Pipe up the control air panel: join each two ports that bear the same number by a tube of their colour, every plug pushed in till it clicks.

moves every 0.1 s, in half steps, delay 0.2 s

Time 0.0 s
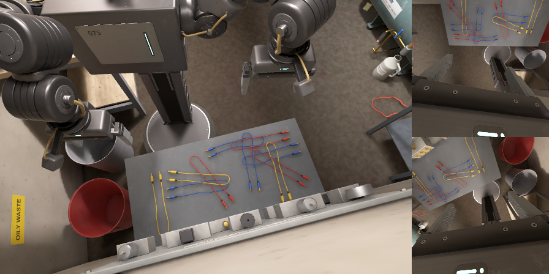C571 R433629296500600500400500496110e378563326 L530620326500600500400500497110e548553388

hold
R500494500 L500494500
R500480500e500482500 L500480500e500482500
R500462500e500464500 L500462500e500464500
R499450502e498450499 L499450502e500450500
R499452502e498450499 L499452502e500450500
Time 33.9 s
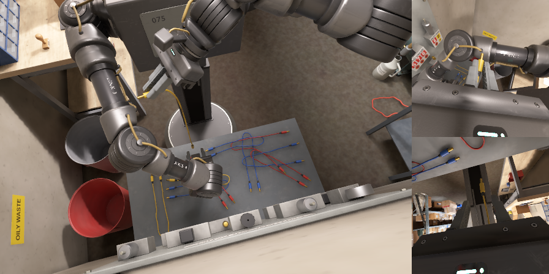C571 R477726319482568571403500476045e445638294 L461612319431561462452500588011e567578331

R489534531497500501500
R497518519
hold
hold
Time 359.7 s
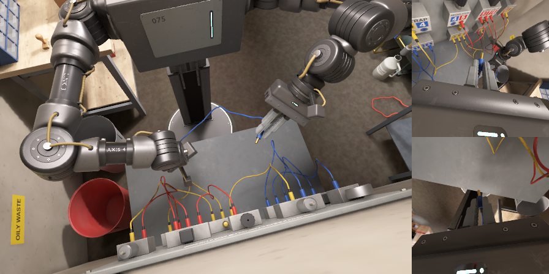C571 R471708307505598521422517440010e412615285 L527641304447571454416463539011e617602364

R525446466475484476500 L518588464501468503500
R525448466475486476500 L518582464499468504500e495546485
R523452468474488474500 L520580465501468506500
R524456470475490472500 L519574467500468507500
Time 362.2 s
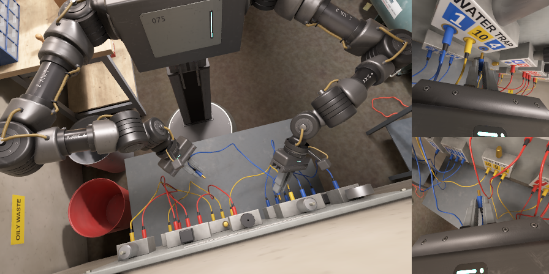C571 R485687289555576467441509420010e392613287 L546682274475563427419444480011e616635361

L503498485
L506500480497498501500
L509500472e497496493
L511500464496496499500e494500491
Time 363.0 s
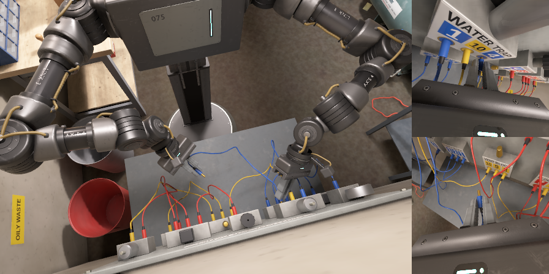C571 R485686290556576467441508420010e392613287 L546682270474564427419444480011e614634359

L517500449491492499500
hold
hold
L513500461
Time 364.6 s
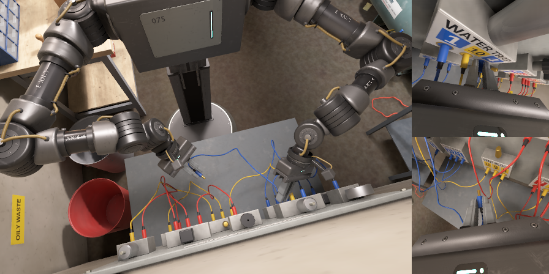C571 R485687289555577467441509420010e392613286 L547682268475563427420444480011e614634358

L496500509502500501508
hold
hold
L501498503
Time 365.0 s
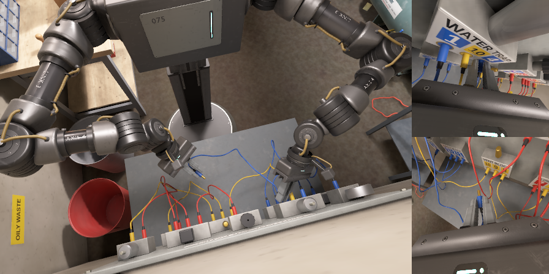C571 R485687289555577467441509420010e392613287 L547682268475563427420444479012e614635359

hold
R505498496505504496500 L503492509
R512496493512512489500 L509476530501502498500
R515494491518518480500 L522468557502508494500
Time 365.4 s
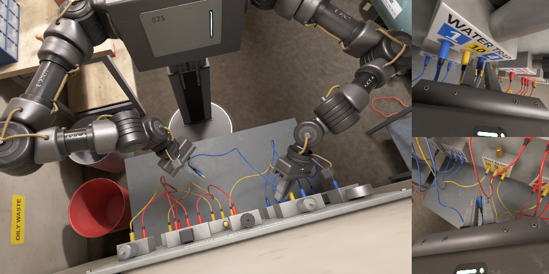C571 R485687289555576467441509420010e392613287 L547682269475564427420444479019e614634359

R518492490520522477500 L538474582502516487500
R522492493521522475500 L548488595503526481506
R529492492520522473500 L554498604504532476500
R535496494519522471500e486542503 L558508605503536473500e542474601
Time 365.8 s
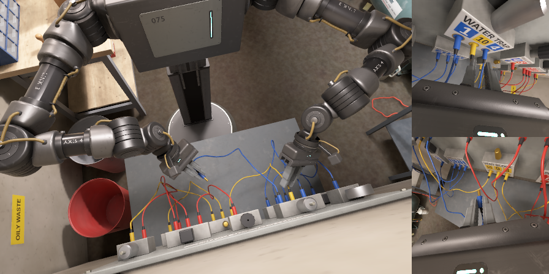C571 R488686287561573469434525430010e389616287 L552677281473566429416449484019e619630366

R539498495518522469500e492552505 L559514603501538472500
R542498498516520468500e497556505 L561522597498540470500
R546500499515520467500 L563530594495542468500
R552498498511522469500 L565540587490542467500
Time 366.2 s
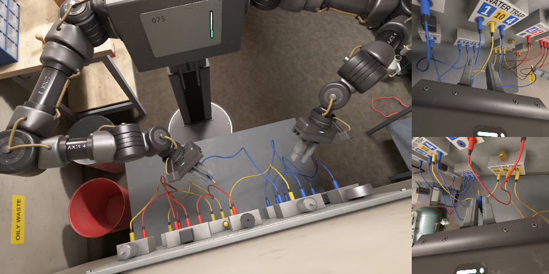C571 R495685286569564468431546444010e387624287 L563679300470571437407465505025e627626385

R561498494511526472500 L566546581486544470500
R566496486508530481500 L570552579484546470500
R567494481503532495500 L571548577481546471500
R561494475498530506500 L569538578480544473500
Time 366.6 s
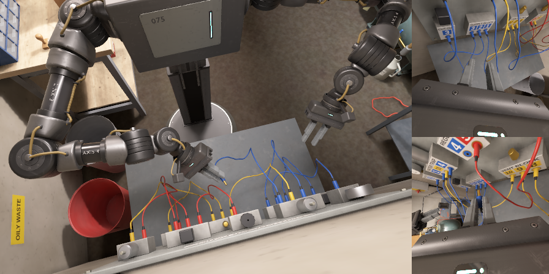C571 R503685285575554462434562457010e390636288 L574685314468573440406483530025e631626407

R552490474497526512500e613490495 L562526576482540476500
R542490472498522513500e594554516 L557516573483536479540
R532494466501520513500e577580524 L557510578483536479540
R523498458501516513500e563558520 L558506583483538479540
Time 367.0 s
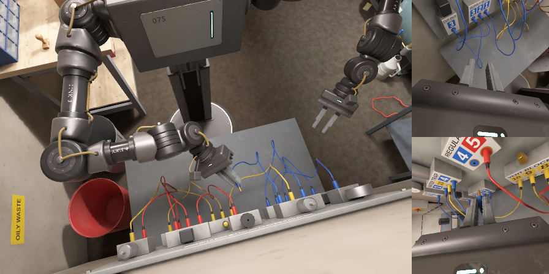C571 R517684280565555448426561471010e409636286 L589693331463572441419506558025e630622427

R516498468500510507500e542522513 L559502589481538481540
L559502586481538481540
R503500499 L550500573484530485540
R497500501500500500500 L540500559486524489539e483488534
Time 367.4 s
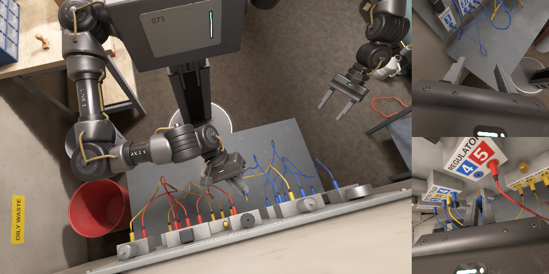C571 R521683274557559443420556479010e422646289 L600694346458569442437524574065e626616442

R497500498 L523498534490514493500
L508500513
hold
hold
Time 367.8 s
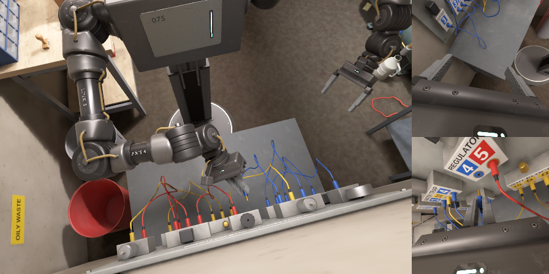C571 R521683274557559443420556479010e422647289 L607694356454568442450534579110e622613449

hold
hold
hold
R491496485e488514504
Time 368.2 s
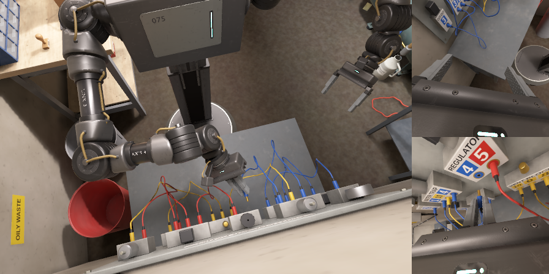C571 R521683273556559443420556479010e422647289 L607694356454567442450534580110e622613450

R487494468e476522504
R490496460e478526505
R499498468498500499500e490518505
R503500478e496520507
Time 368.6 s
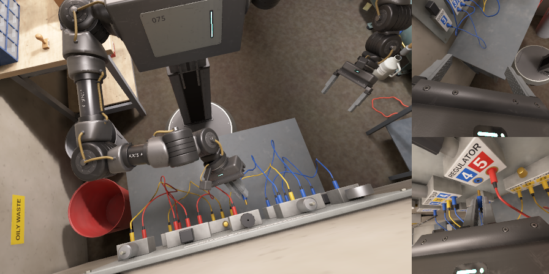C571 R520682270556560443420556479010e420649290 L607694356454567442450534580110e622613450

R505498484e498516506
R504500486
R504500483498502499500
R503500478
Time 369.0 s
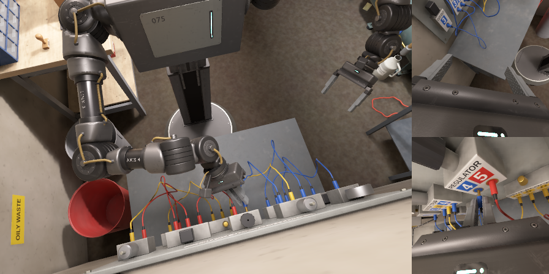C571 R520682265557559442420556479010e418652291 L607694356454567442450534580110e622613450

R504502472498504499500
R505502463
R505504460496506499500
R505504456
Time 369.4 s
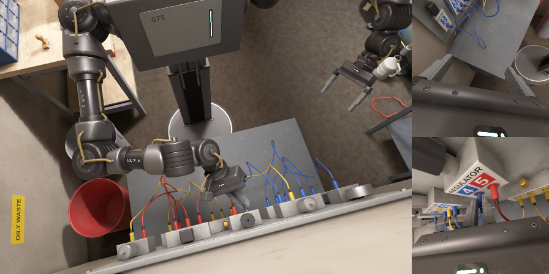C571 R521682263557559442420556479010e418653291 L607694357454567442450535579110e622613450

R506504451494508498500
R505504448
R503506454
R503506454496508499500
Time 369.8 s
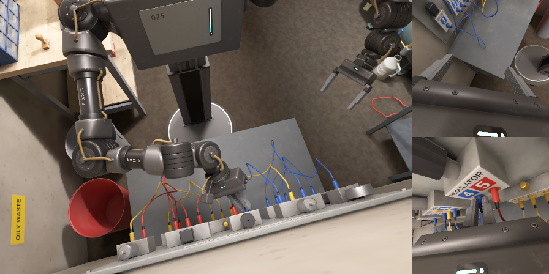C571 R521682262556558442420556479011e418653291 L607694358454567442450535579110e622613450

hold
hold
R503506459
R501504472498504499500
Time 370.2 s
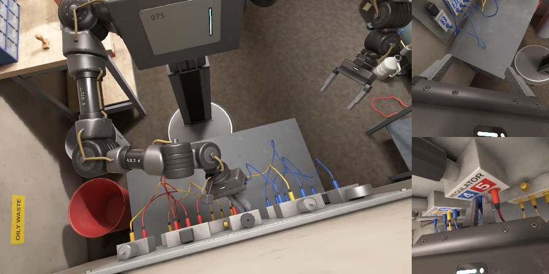C571 R521682262556558442420556479010e419653291 L606694358454567442450535579110e622613450

R500502488500502500500
R498500499500500500500e501494498
R497500508500500500500
R497500508
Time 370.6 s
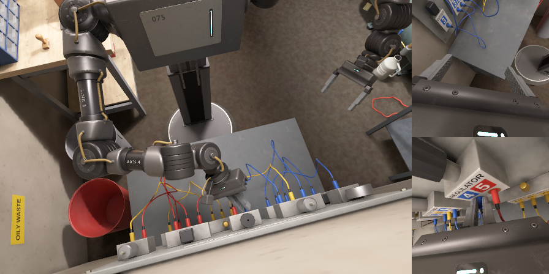C571 R521682262556559442420556479010e418653291 L607694357454567442450535580110e622613450

hold
hold
hold
hold
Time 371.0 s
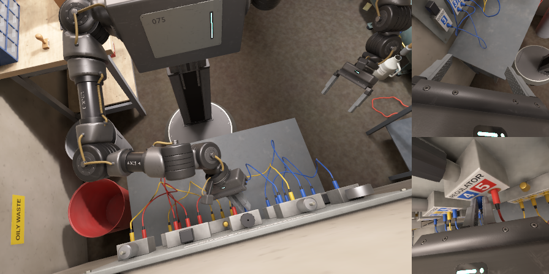C571 R521682262556559442420556479010e418652291 L607694356454567442450534580110e622613449

R496500509502498501510
R496500509502498501508
hold
hold
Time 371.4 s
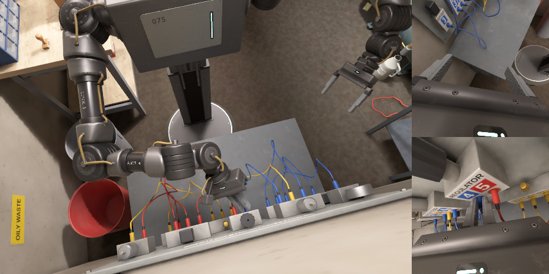C571 R521682262556559442420556479017e418652291 L607695356454568442450534580110e622613450

R492492509e499508504
R479478522e498516506
R469472537498492499500e484516506
R471482545497480501500
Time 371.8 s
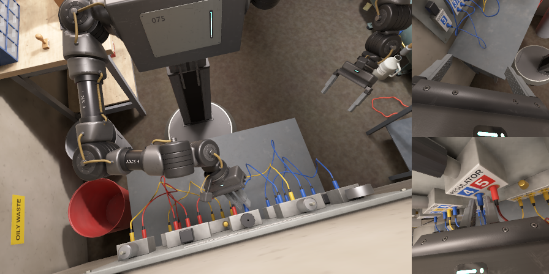C571 R520681264557559443420556479018e418653291 L607694356454567442450534580110e622613450

R478498545496470502506
R486510541495464504500
R490518541494462506500
R493524548493464507500
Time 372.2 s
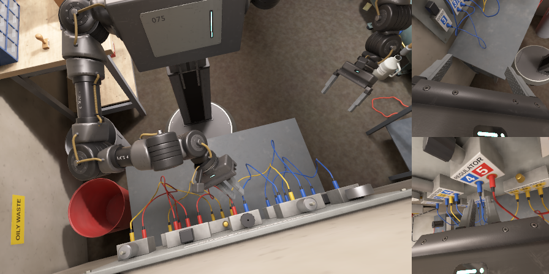C571 R515679272564559450423555467024e413656292 L607694356454567442450534580110e622613449

R491530561491466511500
R491536573487466513500
R488540581484468518500
R488542585482472520500e513502502
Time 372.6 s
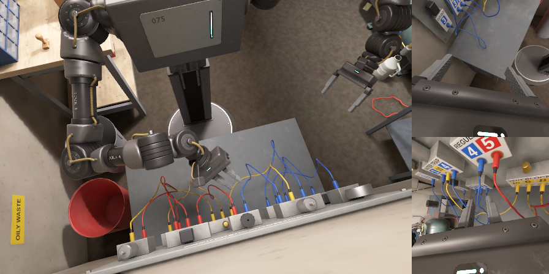C571 R514683280570560461430550449024e406659293 L607694356454567442450534580110e622613450

R489544583481474521500
R490544577479476522500
R493538562476476522500
R493532548474478521500e548478493
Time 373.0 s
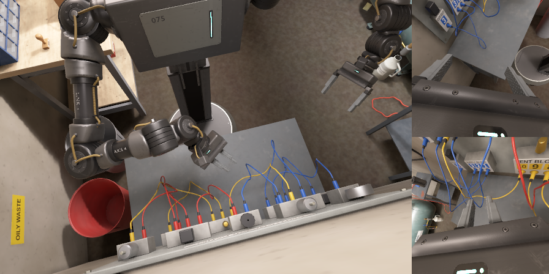C571 R511692298569565468437532429024e407661294 L607694356454567442450534580110e622613449

R493526533471480522540e550460485
R494524524471484522540e555450481
R495518516477486516540e548450488
R497510508487492508540e526470493
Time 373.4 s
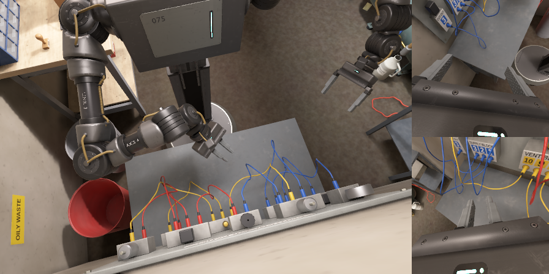C571 R510698307564569465445510417030e415658293 L607694356454567442450534580110e622613450

R497504501496498502528e508490498
hold
hold
hold
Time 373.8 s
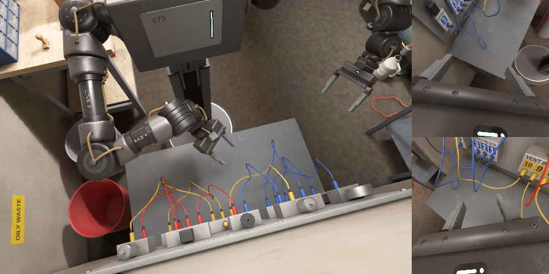C571 R510699308562569463448500414071e421652291 L607694356454567442450534580110e622613450

hold
hold
hold
hold
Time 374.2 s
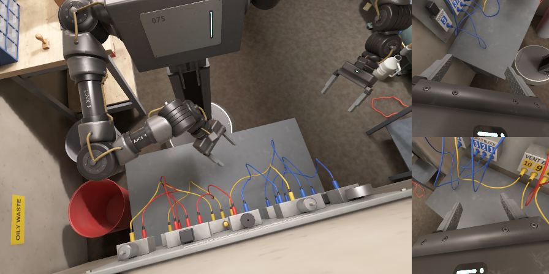C571 R510699308562569463448500415080e421652291 L607694356454567442450534580110e622613450

hold
hold
hold
hold
hold
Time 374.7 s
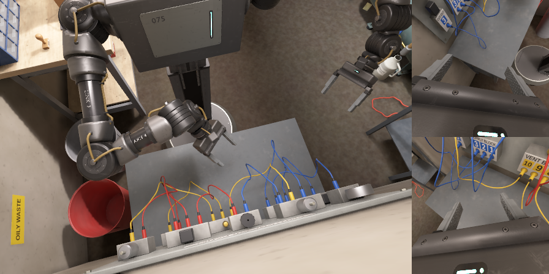C571 R510699308562569463448500415080e421652291 L607694356454567442450534580110e622613450

hold
hold
hold
hold
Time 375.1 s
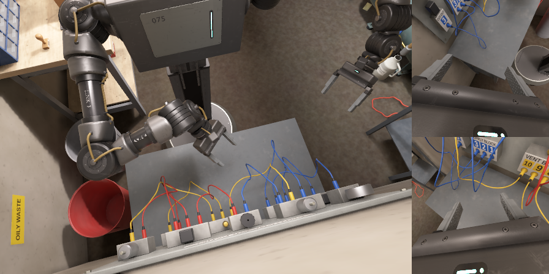C571 R510699308562569463448500415080e421652291 L607694356454567442450534580110e622613450

hold
hold
hold
hold
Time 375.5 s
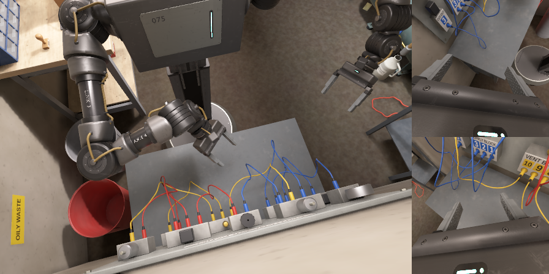C571 R510699308562569463448500415080e421652291 L607694356454567442450534580110e622613450

done
